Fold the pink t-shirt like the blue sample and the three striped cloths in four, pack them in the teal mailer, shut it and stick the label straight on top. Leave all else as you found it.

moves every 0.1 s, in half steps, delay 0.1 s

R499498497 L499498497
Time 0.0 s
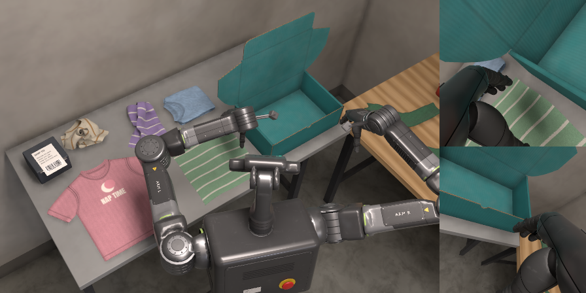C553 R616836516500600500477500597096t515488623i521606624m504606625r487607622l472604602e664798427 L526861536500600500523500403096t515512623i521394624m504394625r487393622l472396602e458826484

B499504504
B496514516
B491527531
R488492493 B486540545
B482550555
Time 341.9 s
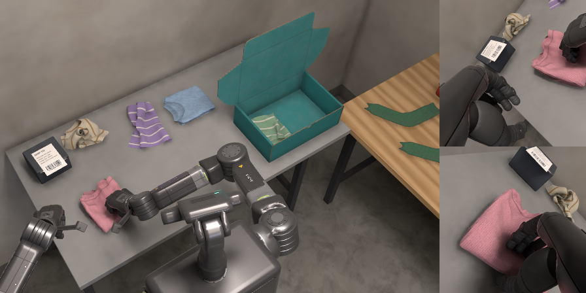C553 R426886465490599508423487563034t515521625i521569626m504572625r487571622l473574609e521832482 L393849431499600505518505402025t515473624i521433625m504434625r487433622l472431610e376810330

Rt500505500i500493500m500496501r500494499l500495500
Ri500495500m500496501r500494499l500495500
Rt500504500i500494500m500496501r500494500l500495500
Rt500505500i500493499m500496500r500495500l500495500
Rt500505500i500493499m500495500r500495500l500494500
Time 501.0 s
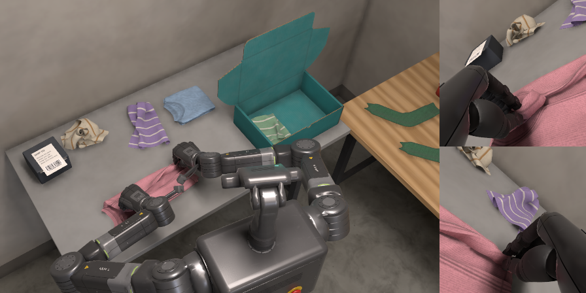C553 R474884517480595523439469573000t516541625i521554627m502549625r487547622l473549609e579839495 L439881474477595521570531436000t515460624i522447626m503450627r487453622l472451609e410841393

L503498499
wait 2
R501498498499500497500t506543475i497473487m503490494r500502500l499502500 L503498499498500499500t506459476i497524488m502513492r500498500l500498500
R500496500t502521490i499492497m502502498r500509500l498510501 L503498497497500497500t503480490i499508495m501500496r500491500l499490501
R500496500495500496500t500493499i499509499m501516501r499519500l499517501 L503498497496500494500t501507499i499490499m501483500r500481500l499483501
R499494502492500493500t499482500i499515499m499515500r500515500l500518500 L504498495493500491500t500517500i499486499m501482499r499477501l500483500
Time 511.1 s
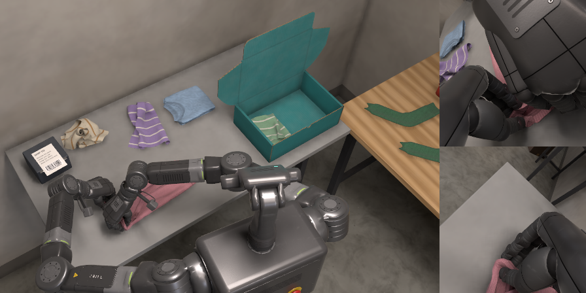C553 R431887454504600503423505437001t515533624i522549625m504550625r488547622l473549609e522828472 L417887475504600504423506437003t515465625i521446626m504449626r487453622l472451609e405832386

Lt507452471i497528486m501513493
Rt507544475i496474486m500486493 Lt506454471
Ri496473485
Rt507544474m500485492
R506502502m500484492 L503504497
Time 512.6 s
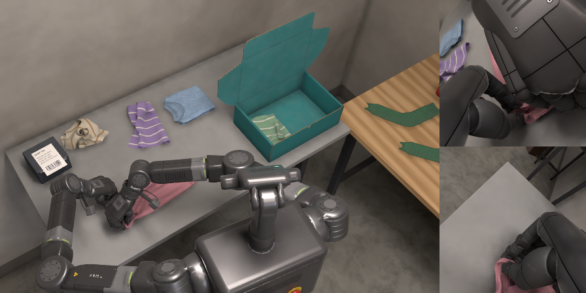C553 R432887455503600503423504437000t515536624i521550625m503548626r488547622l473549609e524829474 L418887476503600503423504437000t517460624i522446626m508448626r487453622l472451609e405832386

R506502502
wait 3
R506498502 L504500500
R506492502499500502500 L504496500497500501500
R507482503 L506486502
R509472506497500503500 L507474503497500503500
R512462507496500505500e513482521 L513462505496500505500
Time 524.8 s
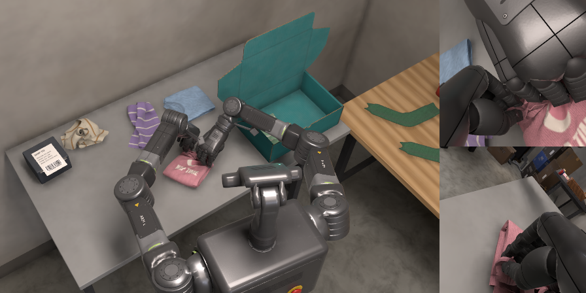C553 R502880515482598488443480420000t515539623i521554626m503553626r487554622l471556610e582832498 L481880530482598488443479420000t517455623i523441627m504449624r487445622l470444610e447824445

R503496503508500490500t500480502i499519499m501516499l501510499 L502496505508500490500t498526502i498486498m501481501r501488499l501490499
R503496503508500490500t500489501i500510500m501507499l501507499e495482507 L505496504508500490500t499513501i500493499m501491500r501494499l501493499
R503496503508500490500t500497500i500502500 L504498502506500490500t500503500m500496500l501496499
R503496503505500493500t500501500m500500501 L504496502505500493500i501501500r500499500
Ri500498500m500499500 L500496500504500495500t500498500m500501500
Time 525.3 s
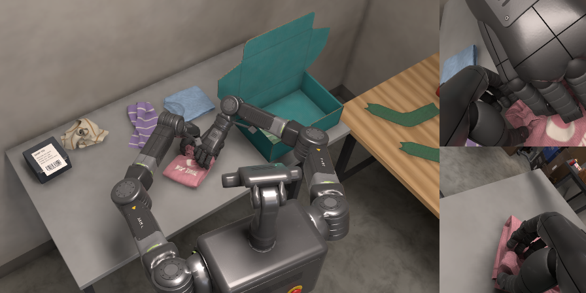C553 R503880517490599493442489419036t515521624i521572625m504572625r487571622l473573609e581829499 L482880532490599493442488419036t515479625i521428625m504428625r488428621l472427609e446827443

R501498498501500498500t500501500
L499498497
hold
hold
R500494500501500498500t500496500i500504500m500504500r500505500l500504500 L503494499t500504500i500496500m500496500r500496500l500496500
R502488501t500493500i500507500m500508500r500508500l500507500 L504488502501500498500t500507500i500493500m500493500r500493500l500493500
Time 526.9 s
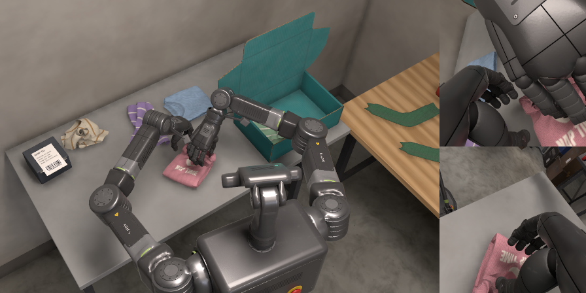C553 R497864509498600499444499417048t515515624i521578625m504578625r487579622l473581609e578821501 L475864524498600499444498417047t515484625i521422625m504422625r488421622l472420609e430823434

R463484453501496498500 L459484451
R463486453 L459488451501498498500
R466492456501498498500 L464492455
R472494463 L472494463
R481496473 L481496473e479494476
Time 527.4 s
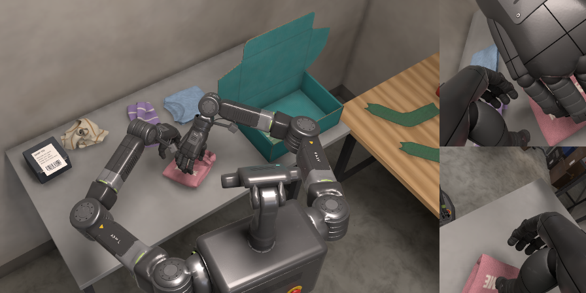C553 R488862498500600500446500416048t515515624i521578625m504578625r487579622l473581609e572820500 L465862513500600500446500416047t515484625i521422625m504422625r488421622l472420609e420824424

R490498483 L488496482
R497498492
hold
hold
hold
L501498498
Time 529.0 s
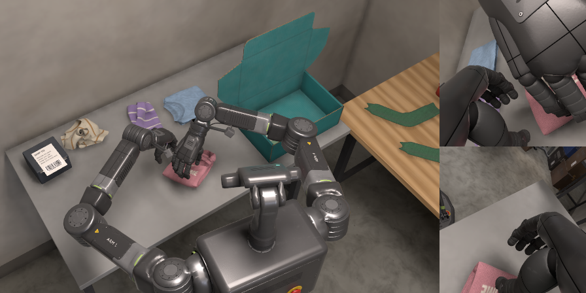C553 R487864496501600501447501415048t515515624i521578625m504578625r487579622l473581609e570821500 L464864510501600501447501415047t515484625i521422625m504422625r488421622l472420609e417825420

R504542491508496497500 L507544483508496497500
R503546493509498495500e495510496 L505546487508498497500
R502546494509498495500e495510496 L506546491509498495500
R502540496508500497500e494508498 L504542495507500494500
R502536496506500496500 L503536497506500496500
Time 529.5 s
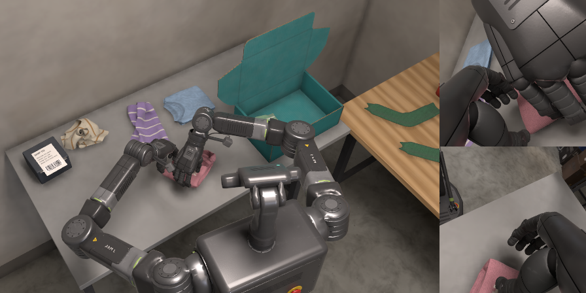C553 R488876495505600508449509414048t515515624i521578625m504578625r487579622l473581609e570824499 L466876508505600508449509414047t515484625i521422625m504422625r488421622l472420609e416833414

R501524498505500498500 L501524498505500498500
R503514499 L501514498
R503504499502500501500
L503500499
hold
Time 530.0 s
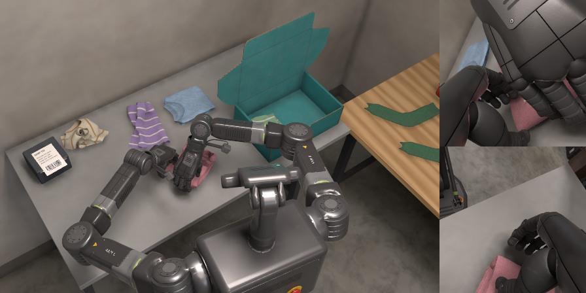C553 R488880495506599510449512415048t515515624i521578625m504578625r487579622l473581609e569825499 L466880508506599510449512415047t515484625i521422625m504422625r488421622l472420609e416835413

hold
R501498498
hold
hold
L504496500
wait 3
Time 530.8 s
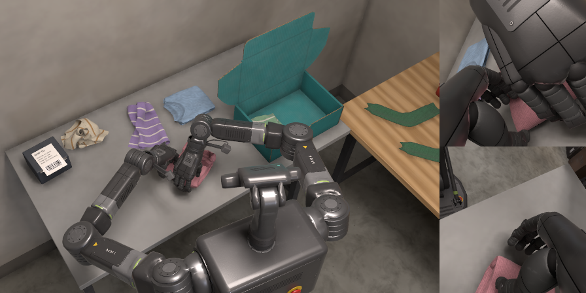C553 R488880495506599510449512415048t515515624i521578625m504578625r487579622l473581609e569825499 L466880508506599510449512415047t515484625i521422625m504422625r488421622l472420609e416835413

R503504499 L500504500
R502512501500502500500 L502512501
R504522502 L504522502500502500500
R503528503500502500500 L503528503
R502526501 L503526503500502500500
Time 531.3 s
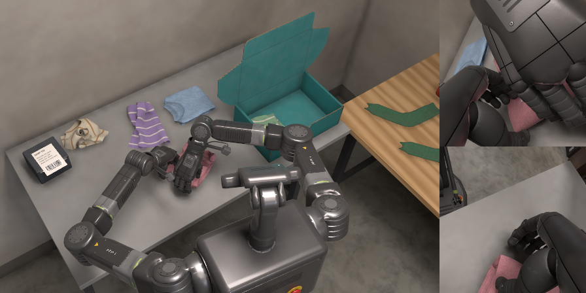C553 R488885496506599510448512415048t515515624i521578625m504578625r487579622l473581609e569827498 L466885509506599510449512415047t515484625i521422625m504422625r488421622l472420609e417837413

R502518501500502500500 L504518502
R503508499 L503508499
R503502499 L503502499
hold
Li499499501
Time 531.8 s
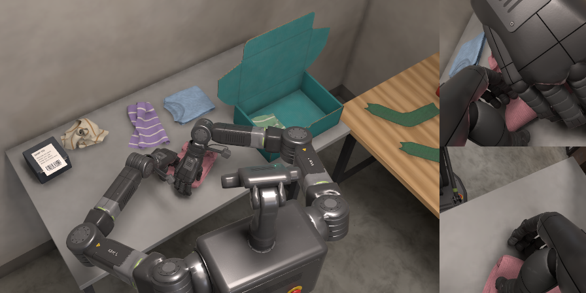C553 R488887496506599510448512416048t515515624i521578625m504578625r487579622l473581609e569829498 L466886509506599510448512415047t515484625i521422625m504422625r488421622l472420609e418838414

hold
Rt500504500i500496500m500496500r500496500l500496500 Lt500495500i500504500m500503500r500504500l500505500
Rt500505500i500495500m500495500r500495500l500495500 Li500506500m500505500r500505500l500506500
Rt500505500i500495500m500495500r500495500l500495500 Lt500495500i500506500r500505500l500506500
Rt501505500i500495500m500495500r500494500l500495500 Lt500495500i500506500m500504500r500505500l500506500
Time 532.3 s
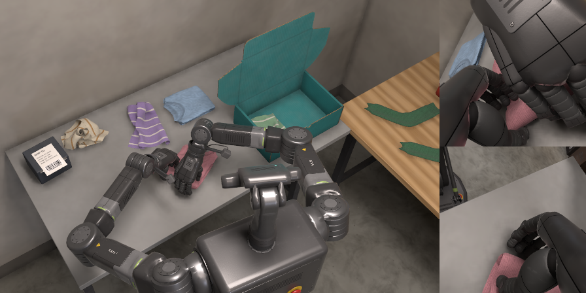C553 R488887496506599510448512416040t514519624i521573625m504574625r487574622l473576609e569829498 L467886509506599510448512415039t515480625i521426626m504426625r488426622l472426609e418838414

R502498501t501505500i500495500m500495500r500494500l500495500 L500500500t500495500i500506500m500504501r500505500l500506500
R502498501499500502500i500495500m500495500r500494500l500495500 L502500501497502501500t500495500i500507500m500504501r500505500l500505500
R504500502497500501500t500505500i500495500m500495500r500494500l500495500 Lt500495499i500507499m500505500r500505500l500505500
R504500502497500503500t500505500i500495500m500495500r500494500l500495500 L502500501497500503500t500495500i500508500m500506500r500505500l500505500
Rt500506500i500495500m500495500r500494500l500495500 Lt500495500i500507500m500506500r500505500l500505500
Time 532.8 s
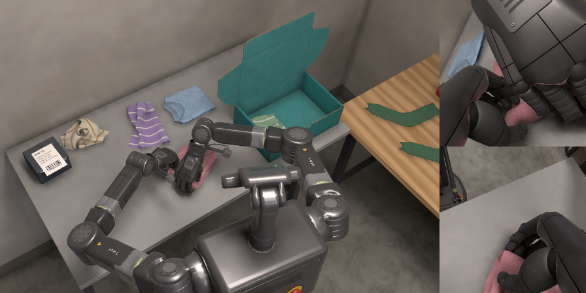C553 R488887496505599509448511416027t515524625i521565625m504566625r487565622l472568609e570829498 L467886510506599509448511415025t515473624i521433626m504433625r488434622l472434609e419838415

R502500501497500501500t500506500i500495500m500495500r500494500l500495500 L502502501497500503500i500507499m500505500r500505500l500505500
R502500501497500501500t500507500i500495500m500495500r501494500l500495500 L502502501t500495500i500509499m500506500r500505500l500505500
R502502501495500502500t500507500i500495500m500494500r501494499l500495500 L502502501497500503500t499494500i500509499m500506500r500505500l501505500
Rt500508499i500495500m500494500r500493499l500495500 L503504499t499494499m500506499r500505500l501505500
R503502499t500509499i500494500m500494500r500494500l500495500 L503504499497500501500t499493499i500504499m500506499r500505500l500505500
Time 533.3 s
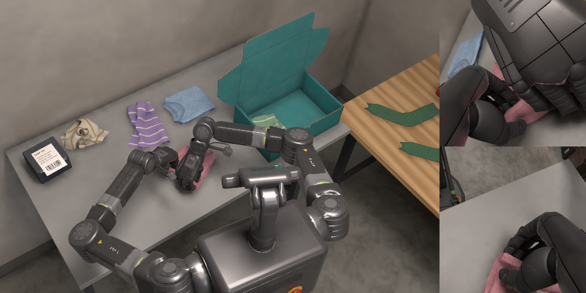C553 R488886497504600507447508415013t514529625i521557626m504557626r487555622l472559609e570830498 L467886510504600508448509415012t515468625i521441626m504442625r488443622l473443609e420837416

R503502499t501504499i500494500m500494500r500495500l500495500 L501504498497500501500t500492499m500506500r500505500l500504500
Ri500494499m500494499r500494500l500495500 L501504498t500498500r500505500l500505500
R503504499i500493499m500493499r500494499l500494500 L501506498497500501500t500499499m500506499r500505500l500505500
Ri500493499m500493499l500494500 Lm500508499r500505500l500505500
Rt500507499m500495499 Lt500494499i500504499m500503499l500502500
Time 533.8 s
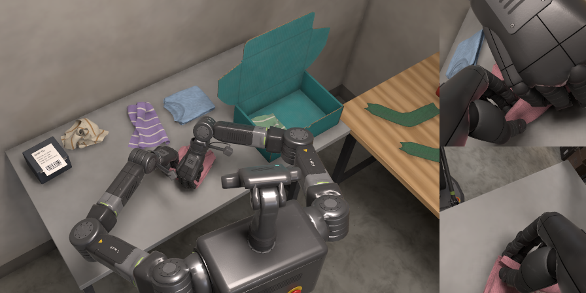C553 R488886497504600507447508415008t515528625i521551626m504551626r487549622l472551610e570830498 L467886510504600506448508415011t515469625i521441626m504446627r488450622l472450609e420837417

Rt502527492i499489495m501494496 Lt502475492i499513495m500506496r500501500l500499500
Rt505543481i497480490m501489493 Lt504459481i499521491m501510493
Rt507551471i497475486m501486491 Lt506454472i498525487m501514492
R503500499t507549472 L501500498t506456473i495524488
R503496499 L501496498500500500500i493522489r500501500
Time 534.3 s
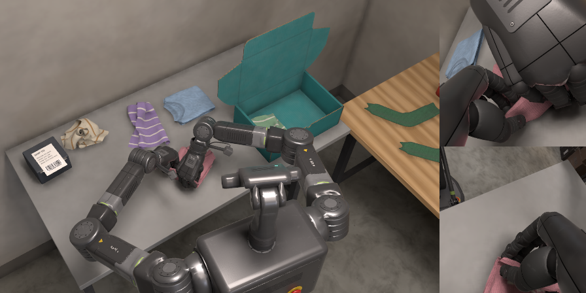C553 R488886497504600507447508415003t515533625i521551626m505551626r487548622l472549609e570830498 L467886510504600506448507415002t516462624i523444625m504446625r488451622l472449609e420837417

R504486500501500498500i497473486m501485492 L502486501503500499500i495524488l501501500
R507474503503500497500 L503472503505500498500t506457474i497525488
R510458506t507547473i497472485m501484492 L506456507i498526487
R511444509503500499500t507548472m502483491 L508444512503500499500m501515492r500501500l500501500
R514436512i496472485e511464511 L513438516t506457473e504468523
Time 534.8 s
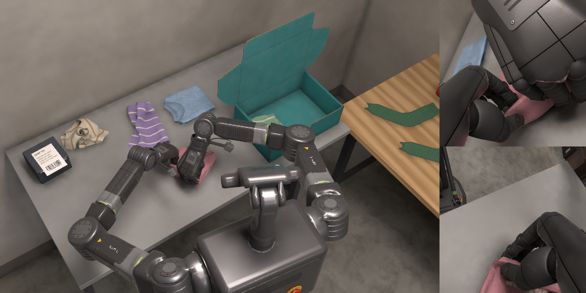C553 R490879498505600508448510415002t515534625i521551626m504551626r487549622l472549609e572826499 L468879512505600509448510415002t516462624i521443626m504446625r488452622l473450609e419835418

R518434518500502500500e513462510 L517436522500502500500
R520434521e516466509 L518434525
R521434522497502501500e517470507 L522432526497502501500
R524434521497504503500 L522432524497502503500
R528434522497504503500 L527432524495504502500
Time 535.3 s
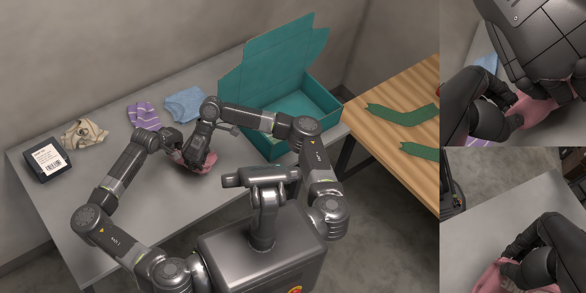C553 R494863504504600507446508416002t516534625i522551626m504551627r487548622l472549609e576818501 L473863518505600507446509416002t516462624i521443626m504446625r488453622l473451609e422826425

R529436518495504502500 L528436522494504504500
R527436518495504502500 L528434522494504504500
R523434514494506504500 L525432519496504505500
R519434508495506502500 L521432513497506503500
R517432500495506502500e514470503 L519432506497506503500
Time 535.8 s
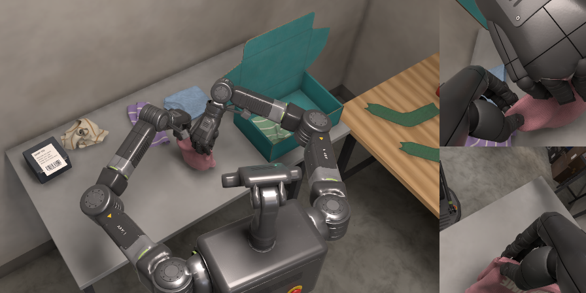C553 R501846508501600502442502418002t516534625i522551626m504551627r487549622l472549609e581812502 L479846523502600502442503418002t516462624i521443626m504446625r488453622l473451609e429817435

R517434494497506503500e518468503 L520434499497506503500
R515440489 L518440492497504503500
R512448486497504501500 L515448491497504501500
R509462489498504499500 L510462491497504501500
R506474491 L505474493
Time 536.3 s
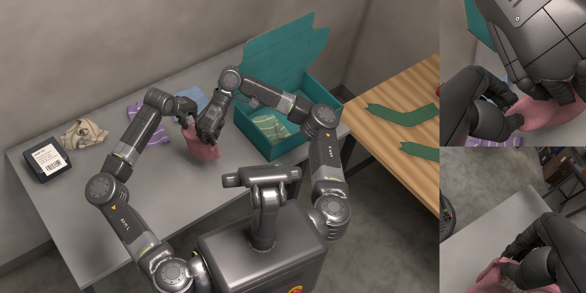C553 R504835506500600500439500420002t516534625i522551626m504551627r487549622l472549609e585806502 L483835522500600500439500420002t516462624i521443626m504446625r488453622l473451609e432809438

R503484493500502500500 L504484495
R502492496 L502492496
hold
R501498498
hold
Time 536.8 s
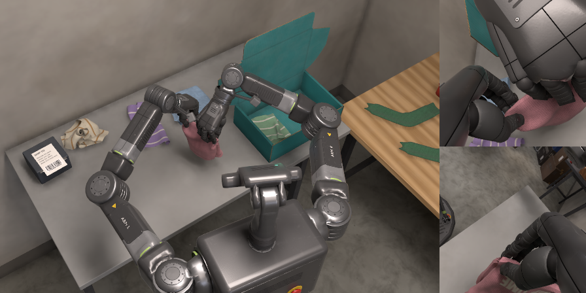C553 R504833505500600500439500421002t516534625i522551626m504551627r487549622l472549609e585806502 L483833522500600500439500421002t516462624i521443626m504446625r488453622l473451609e432808438

hold
hold
hold
hold
hold
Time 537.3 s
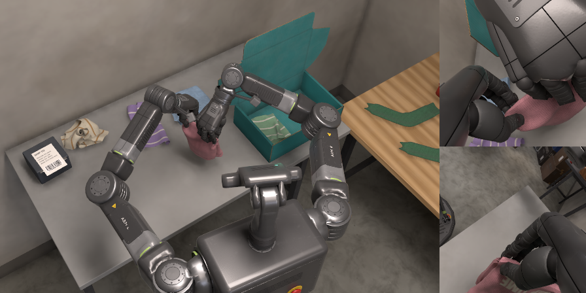C553 R504833505500600500439500421002t516534625i522551626m504551627r487549622l472549609e585806502 L483833522500600500439500421002t516462624i521443626m504446625r488453622l473451609e432808438

hold
hold
hold
hold
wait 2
L499496497
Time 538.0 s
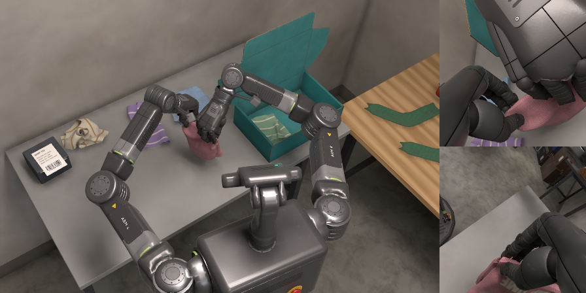C553 R504833505500600500439500421002t516534625i522551626m504551627r487549622l472549609e585806502 L483833522500600500439500421002t516462624i521443626m504446625r488453622l473451609e432808438

R502492494 L502492496
R505486493 L507484494503502499500
R513472490503504499500 L514472493503504499500e502484501
R519462486503506497500 L519462490503504497500
R525450482506506496500 L527450487503506497500
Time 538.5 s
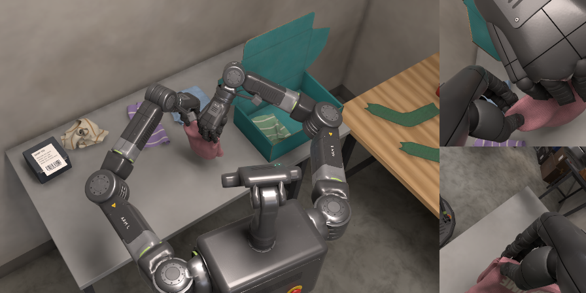C553 R506829504501600501437501422002t515534625i522551626m504551627r487549622l472549609e587804502 L485829521501600501438502422002t516462624i521443626m504446625r488453622l473451609e432805438

R530446480506506496500m502482490 L533446483506506496500
R532440479506506496500 L535440482506508496500
R535442478507508494500t507548472 L538444481507506494500
R532450479507506494500i495471484e524468495 L535450484505506493500
R529458482504506495500e519470495 L529458486504504495500
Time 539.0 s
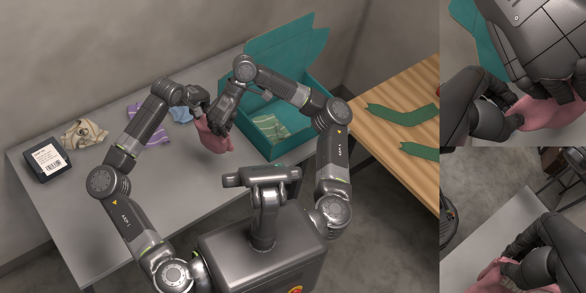C553 R514816500505600506433508426002t515534625i522551626m504552627r487549622l472549609e593797501 L494816517505600506434508426002t516462624i521443626m504446625r488453622l473451609e434801439

R521472487502504496500 L522470489503504497500
R513480490501502498500 L514480493
L505490493
hold
hold
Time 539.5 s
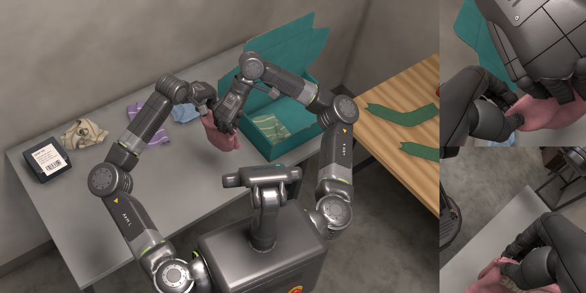C553 R517812498506600507432510427002t515534625i522551626m504551627r487549622l472549609e595794500 L498812516507600507432510427002t516462624i521443626m504446625r488453622l473451609e435799440

L499498497
hold
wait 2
R498498495 L497498497
hold
hold
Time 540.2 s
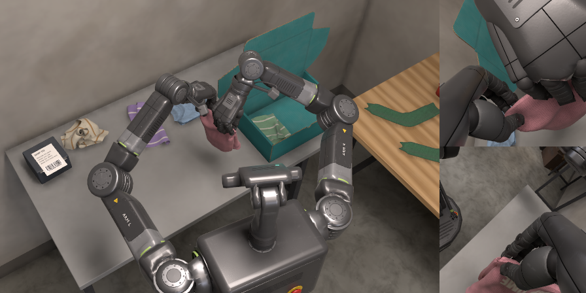C553 R517812498507600507432510427002t515534625i522551626m504551627r487549622l472549609e595794500 L497812516507600507432510427002t516462624i521443626m504446625r488453622l473451609e435799440

hold
hold
B501496499
B504489496
B507480493
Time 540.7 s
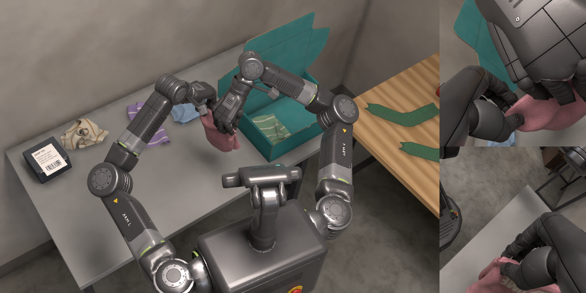C553 R519812499507599507432510427002t515534625i522551626m504551627r487549622l472549609e597794502 L500811518507599508432510428002t516462624i521443626m504446625r488453622l473451609e437799442

L507500505500500500500 B509471490
R509500504500500500500 B511464488
R508498501 L506498500 B514457485
B516451483
B517446481
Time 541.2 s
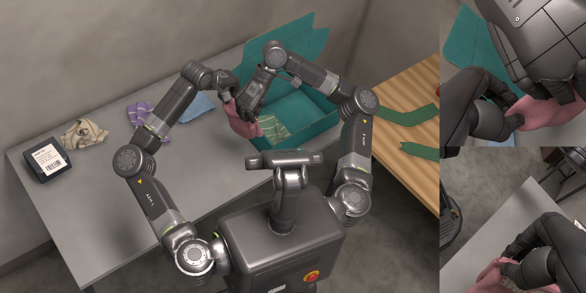C553 R540812514508599507429510431002t515534625i522551626m504552627r487549622l472549609e618794513 L521812533508599507429511431002t517462624i521443626m504446625r488453622l473451609e455800461

B518442480
B519438479
B520437479
L502498496 B520436478
Lm501515493 B520436477
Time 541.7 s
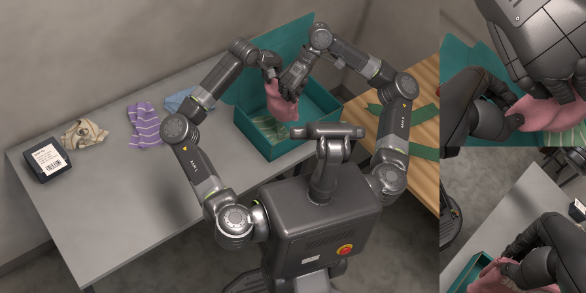C553 R575812537508599506424510436002t515534625i522551626m503552627r487549622l472549609e653794529 L558812557508599507423510437002t517461624i521443626m504446625r488453622l473451609e486800490

B520437478
B519441480
B517444481
B516449482
B514455484
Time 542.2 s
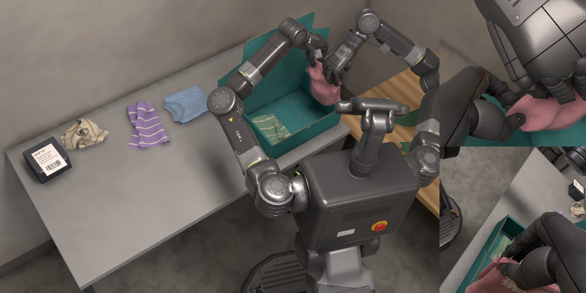C553 R614812556508600506419510443002t515534625i522551626m503552628r487549622l472549609e687794541 L599812578508599506418510443002t519462624i521444626m509446626r488453622l473451609e518800515

B512461486
B510468489
B508477492
B506485495
B503493497
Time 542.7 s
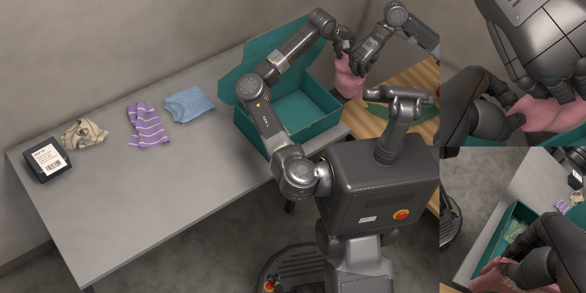C553 R629812563508600505417510445002t515534625i522551626m503552628r487549622l472549609e704794547 L615812586508599506417510446002t519462624i521444626m509446626r488453622l473451609e534800526

hold
hold
hold
hold
hold
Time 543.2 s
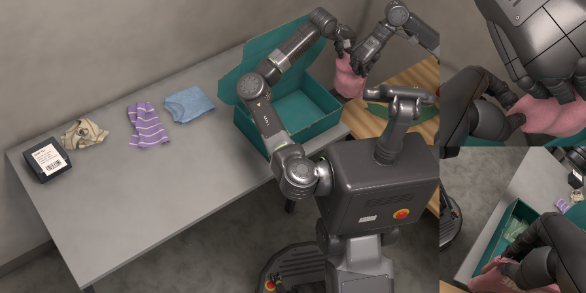C553 R629812563509599506417510445002t515534625i522551626m503552628r487549622l472549609e705794546 L614812585509599506417510446002t519462624i521444626m509446626r488453622l473451609e535800527

hold
hold
hold
hold
hold
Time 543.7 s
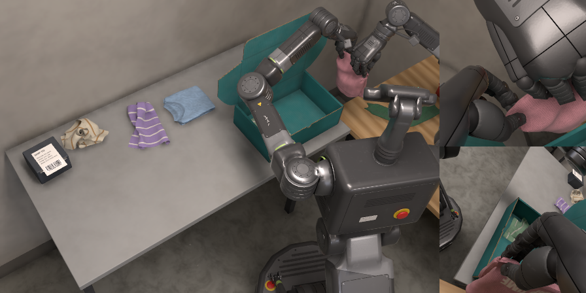C553 R629812563509599505417510446002t515534625i522551626m503552628r487549622l472549609e705794546 L615812585509599506417510446002t519462624i521444626m509446626r488453622l473451609e535800527

hold
hold
L499498497
R499498497
hold
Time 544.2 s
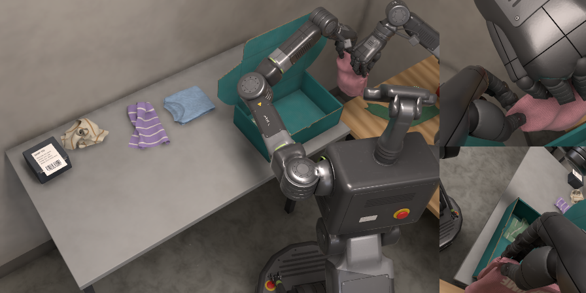C553 R629812563509599505417510445002t515534625i522551626m503552628r487549622l472549609e705794547 L615812585509599506417510446002t519462624i521444626m509446626r488453622l473451609e535800527

hold
hold
hold
hold
hold
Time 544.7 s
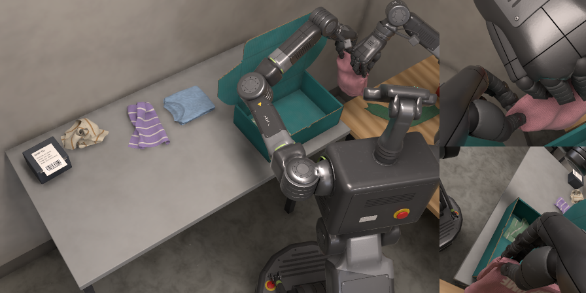C553 R629812563509599505417510445002t515534625i522551626m503552628r487549622l472549609e705794546 L615812585509599506417510446002t519462624i521444626m509446626r488453622l473451609e535800527

hold
hold
hold
hold
hold
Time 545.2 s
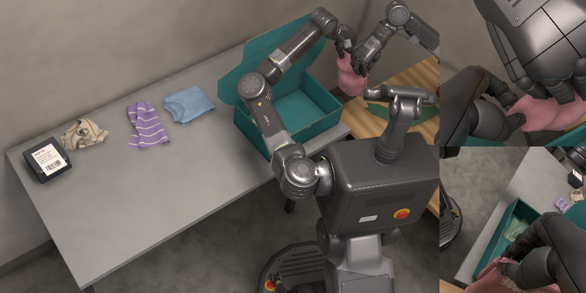C553 R629812563509599505417510446002t515534625i522551626m503552628r487549622l472549609e705794546 L615812585509599506417510446002t519462624i521444626m509446626r488453622l473451609e535800527

hold
hold
hold
hold
hold
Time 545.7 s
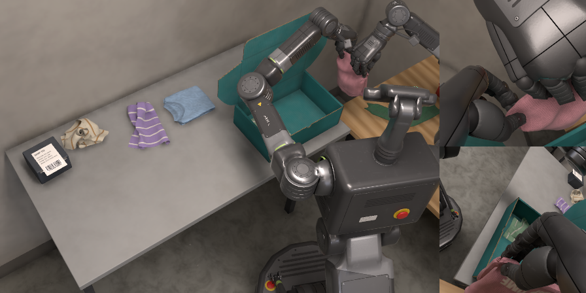C553 R629812563509599505417510446002t515534625i522551626m503552628r487549622l472549609e705794546 L615812585509599506417510446002t519462624i521444626m509446626r488453622l473451609e535800527

hold
hold
hold
hold
hold
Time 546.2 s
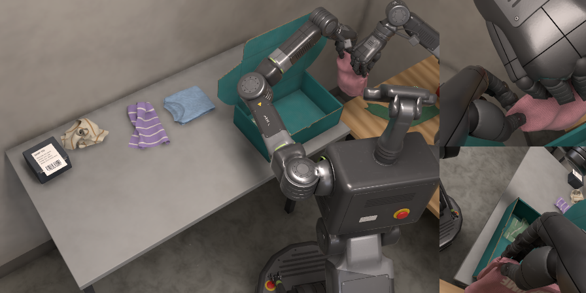C553 R629812563509599505417510446002t515534625i522551626m503552628r487549622l472549609e705794546 L615812585509599506417510446002t519462624i521444626m509446626r488453622l473451609e535800527

hold
hold
R499498502 L498498504
R500498511 L498498510500498500500
R499500523500498500500 L498500521
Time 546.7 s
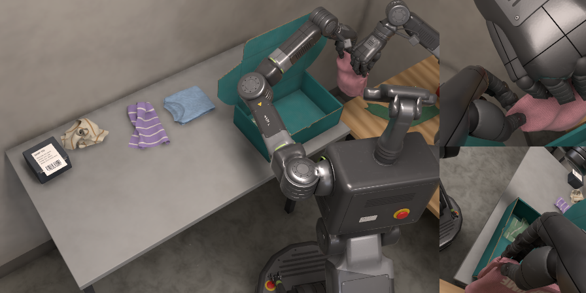C553 R629812564509599506417510445002t515534625i522551626m503552628r487549622l472549609e705794547 L615812586509599506417510446002t519462624i521444626m509446626r488453622l473451609e536800527

R501502535500496500500 L498502532500496500500
R503506546500494500500 L499506545500494500500
R505508556 L501508555
R511514563503498499500 L507514563
R512520565 L510520565503498499500
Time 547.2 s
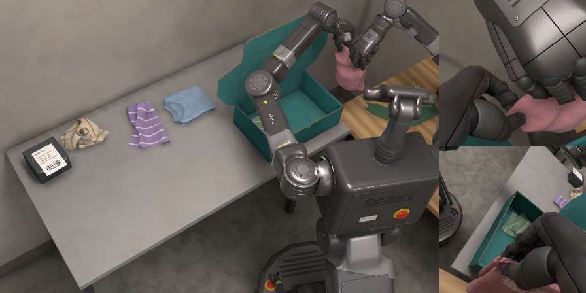C553 R631815578508599506419510443002t515534625i522551626m503552628r487549622l472549609e700795549 L616815600508599505418510443002t519462624i521444626m509446626r488453622l473451609e544799530

R517530565 L515528564
R515536558e480508507 L514536560e566492514
R510546543e487512505 L510546543500500500500e547496506
R500552526e491518505 L500552526e522502505
R492562510 L492562510e497518503
